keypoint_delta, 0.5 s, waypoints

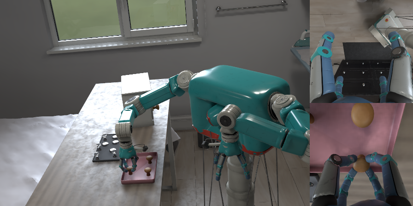R -230 1018 1528, 0 100 0, -76 0 -65, 28, tips 0 -20 122, 20 0 122, 0 21 122, -21 0 122. L 194 813 1158, 0 100 0, -65 1 76, 126, tips 0 73 123, 73 0 123, 0 -73 123, -73 0 123. Base. Camera 1065, -4 41 91, 99 11 0

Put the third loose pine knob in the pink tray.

R500508500489500490511500510t500509496i489502495m499487495r512502494 L500500499499498501499500501 B500500500
